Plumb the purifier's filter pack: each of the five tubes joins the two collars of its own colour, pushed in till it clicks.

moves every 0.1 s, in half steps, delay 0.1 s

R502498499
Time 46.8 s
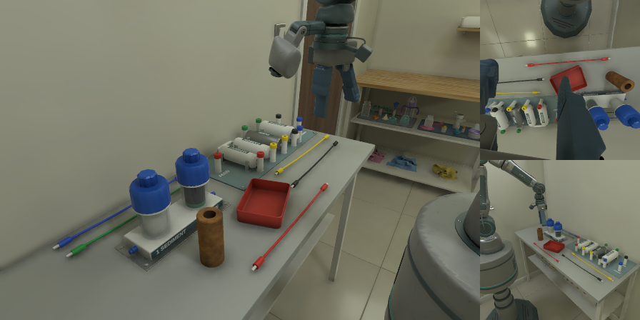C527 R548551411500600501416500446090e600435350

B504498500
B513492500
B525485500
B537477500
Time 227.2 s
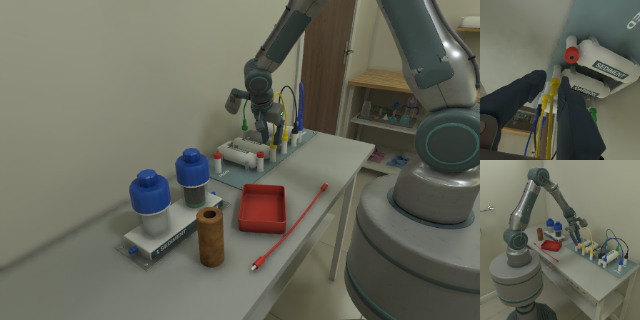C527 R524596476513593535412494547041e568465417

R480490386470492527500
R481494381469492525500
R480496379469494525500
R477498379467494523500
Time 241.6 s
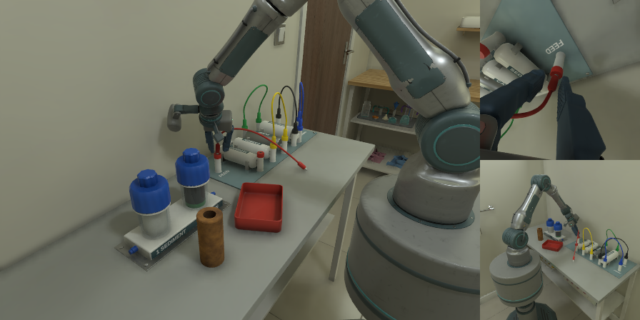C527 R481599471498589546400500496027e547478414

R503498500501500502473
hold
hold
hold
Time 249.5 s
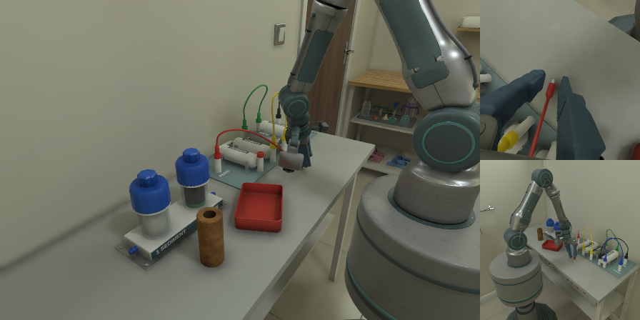C527 R557615470530592527474535410026e567470427

R481514508501518484500
R483514510501514487500
R487512512501508492500
R493508510
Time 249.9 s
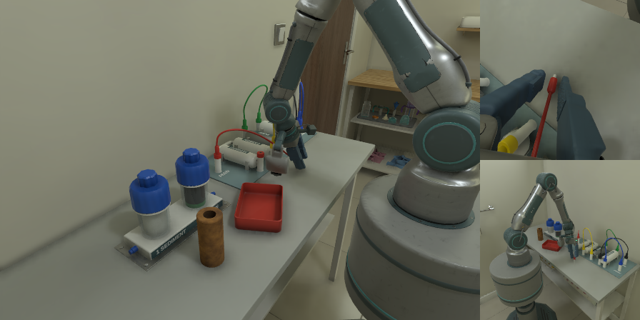C527 R553618473540588523469538413026e559476430

R496504508
R500502503
hold
hold
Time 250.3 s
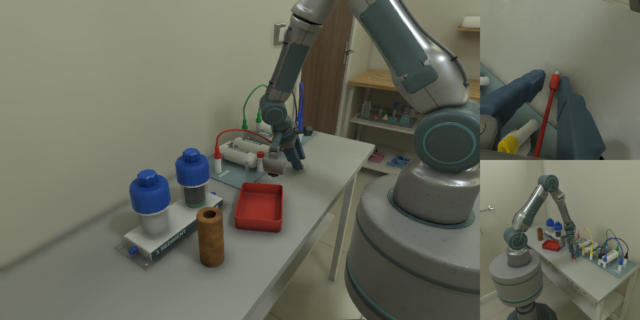C527 R553619474541588524469538413026e558477431

R502496499500500500473
hold
hold
hold
hold
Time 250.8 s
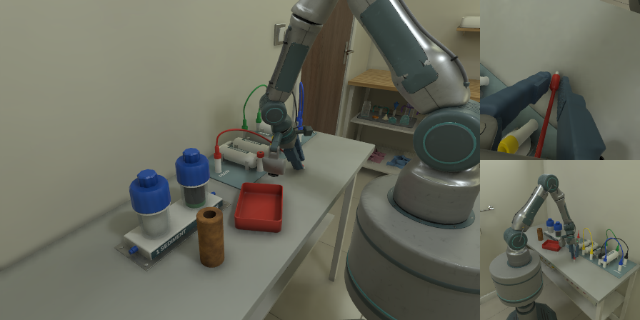C527 R553619474541588524469538413013e558477431

hold
hold
hold
R500490500499500506500
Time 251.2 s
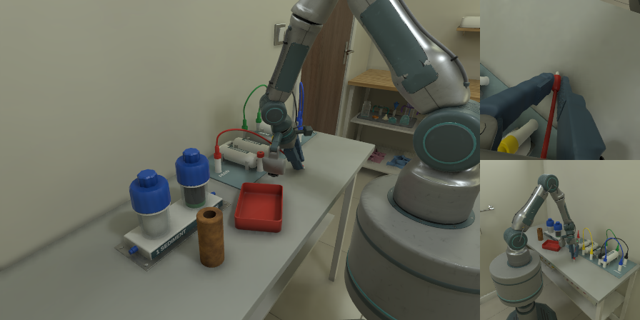C527 R553619474541588524469538413011e558477431

R494478499498498514500
R486460498496498522500
R478448496495498531500
R466442497494498536500
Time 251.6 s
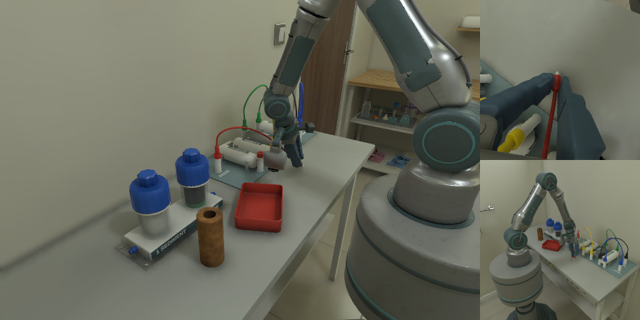C527 R550614473531592522466533412011e567470427

R458440496494498539500
R450438496494498539500
R447438494494498539500
R445438495495498541500
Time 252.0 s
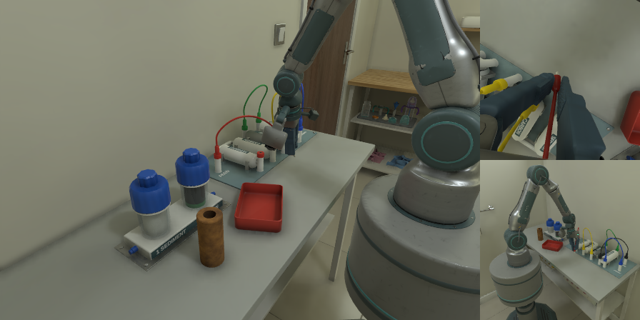C527 R541602473505598518460519410011e579462419

R442436495498496541500
R442434495498496541500
R441436493499498540500
R441440493499498540500
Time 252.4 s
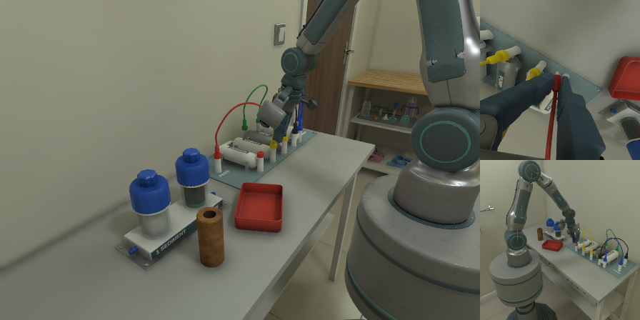C527 R530589472477596516459505409011e588457413

R447448494500498537500
R460462496498498528500
R473478497498498518500
R486488498500500510500
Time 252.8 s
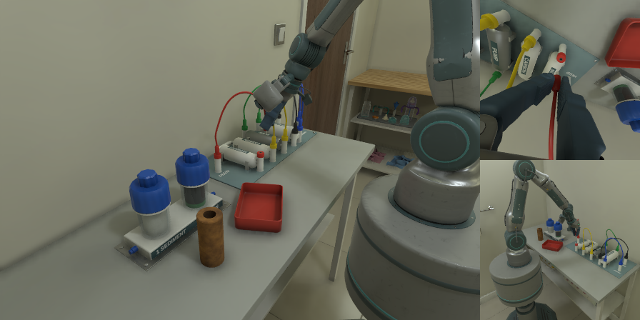C527 R520580471457589515460496409011e591456410

hold
hold
hold
hold
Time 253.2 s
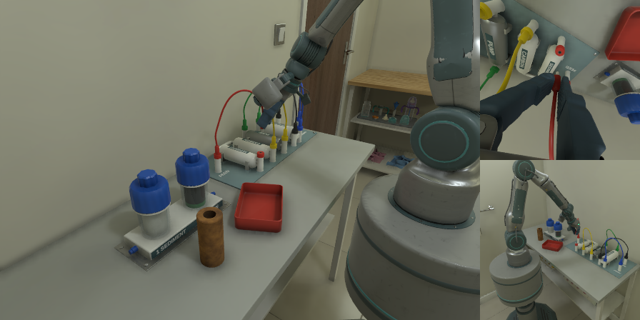C527 R519580471454588515460495409011e592456410

R502508499
R502522499498502501500
R501540502497504502500
R500550503498504504500
R500554503500504503500
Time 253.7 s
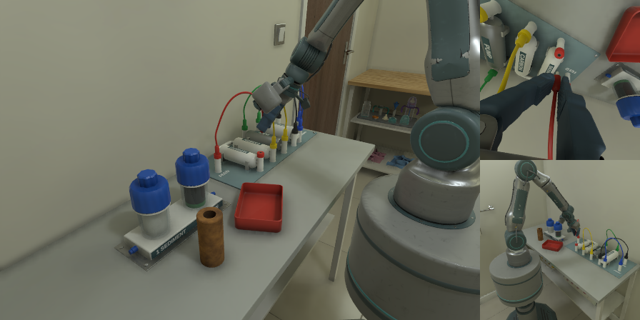C527 R519585471454588514458493409011e588458415

R500550500
R502538499
R502522499
R502508499
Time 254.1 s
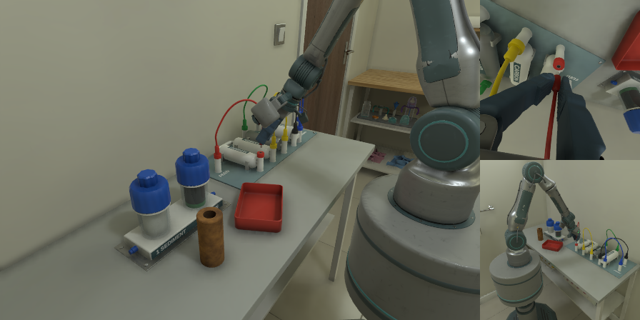C527 R518595472453587515457492410011e583461421

hold
hold
hold
hold
hold
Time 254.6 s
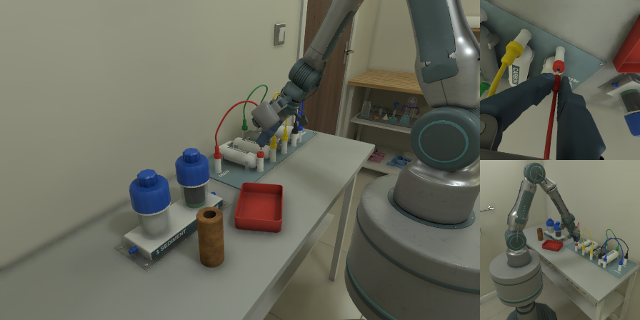C527 R518596472453587515457492410011e583461421

R499498498
hold
hold
R500498497
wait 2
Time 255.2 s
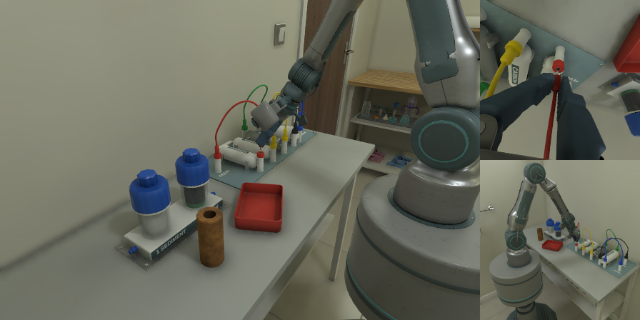C527 R518596471453587515457492410011e583461421

R503500498
R504504499498502501500
R504506499
R502506499
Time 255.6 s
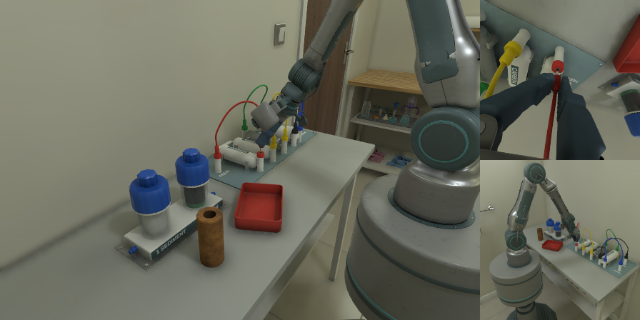C527 R518597471453587515456492410011e582462422

R500506497
R500510497
R502512499
R502512499499500498500
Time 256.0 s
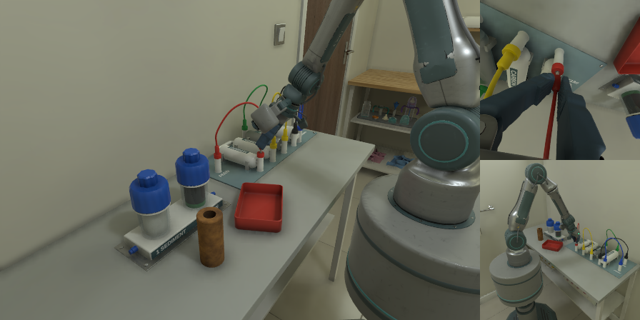C527 R518599471453587515456491410011e581463423

R502508499
R502508499
hold
hold
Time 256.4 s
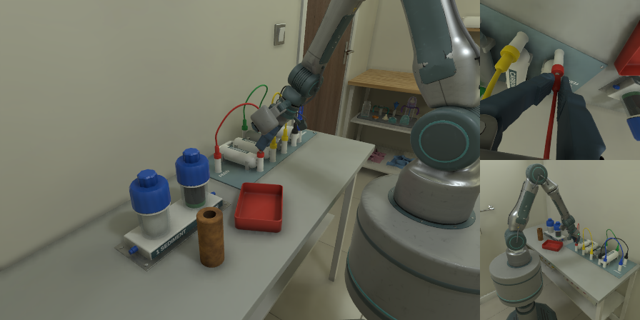C527 R518599471453587514456491410011e581463423

R502512499
R500518497
R499524498
R499528498498500497500
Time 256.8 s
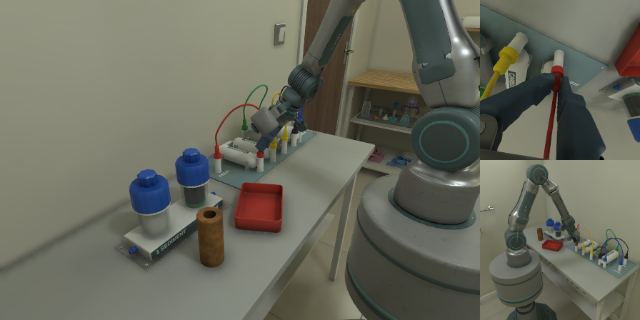C527 R518600471453587515456492410011e580463424

R497532500
R497536500
R497530500
hold
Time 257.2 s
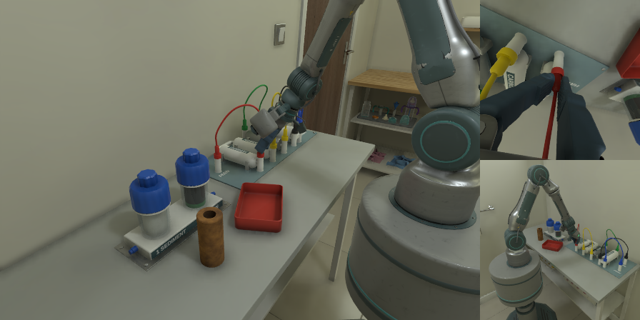C527 R518601472453587515456492410011e579464425

hold
R502520499498500497500
R502510499
R503500498499500498500
R503492498500500500500
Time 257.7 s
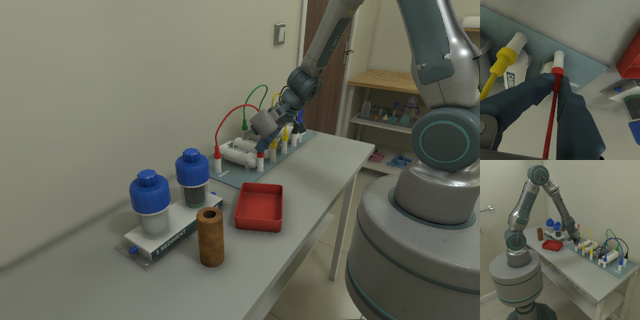C527 R518601472454587514457492410011e579464425

R503490498
hold
hold
R503490498501500502513
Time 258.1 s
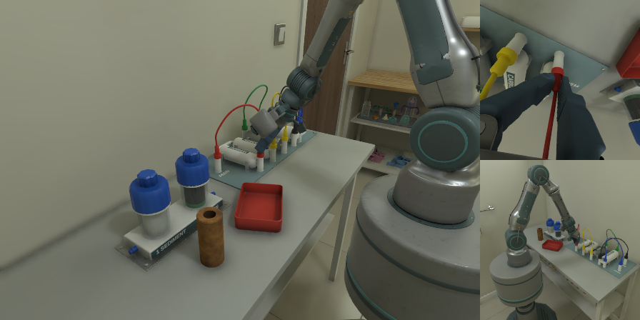C527 R518601472454587514456492410011e579464425

hold
hold
hold
R504498499
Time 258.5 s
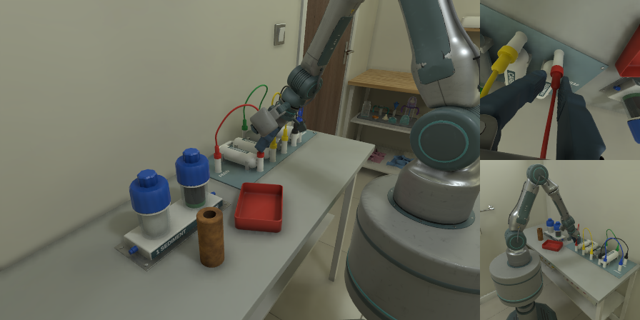C527 R518600471453587515457492410024e580463424

R509496496
R519492492
R538480485500500497500
R554466479500500493525
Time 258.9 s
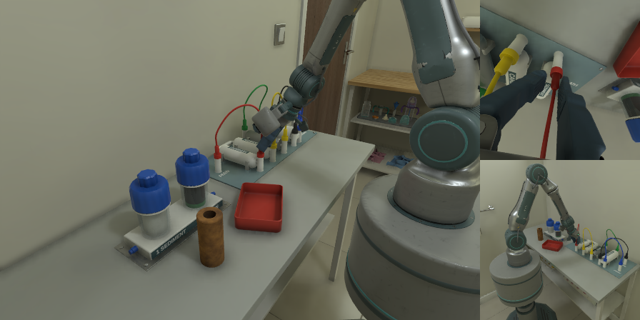C527 R521599470454587515457492410024e583462422

R563452477502502489500
R563444482502502486500
R560440484504502482500
R555440488506504481500
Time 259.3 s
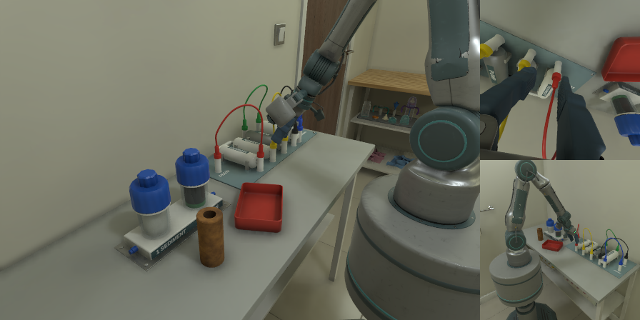C527 R533588466461591517455497411049e594455409

R551440488508504480500
R545446490509504481500
R537454493508502484500
R523470494505502489500
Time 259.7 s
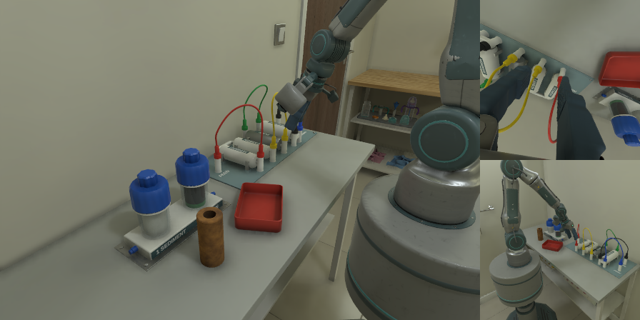C527 R542577464473593523453508412049e603452396

R510484497
hold
hold
hold
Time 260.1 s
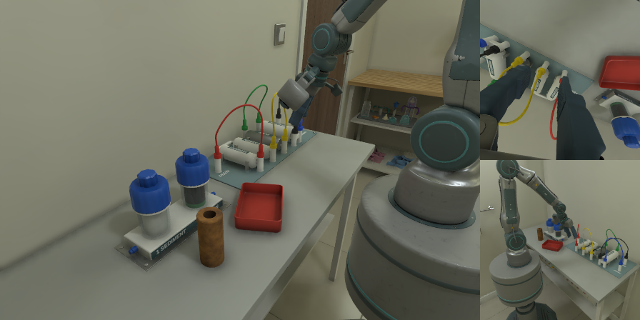C527 R543576464475594524453510412049e605452395

hold
hold
hold
hold
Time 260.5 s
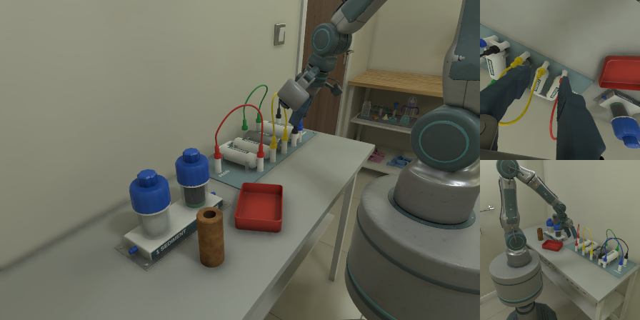C527 R543576464475594524453510412049e605452395

hold
hold
hold
hold
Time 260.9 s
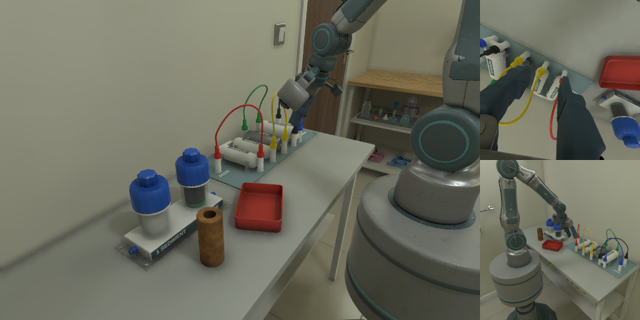C527 R543576464475594524453510412049e605452395

done
